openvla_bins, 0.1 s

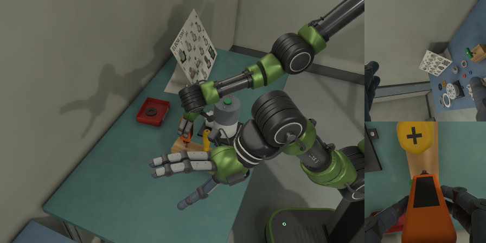R 18 27 1250, -19 64 74, -42 63 -65, 35, tips 0 -25 144, 12 28 147, -12 28 147. L -19 126 625, -92 39 5, 31 62 72, 126, tips 0 75 145, 12 -74 147, -12 -74 147. Base. Camera 1888, 0 -72 -70

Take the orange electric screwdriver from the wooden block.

128 119 120 128 128 128 41 128 128 128 128 128 128 128 128 128 128 128 128 128 128 128 255 128 128 128 128 128 128 128 128 128 128 128 128
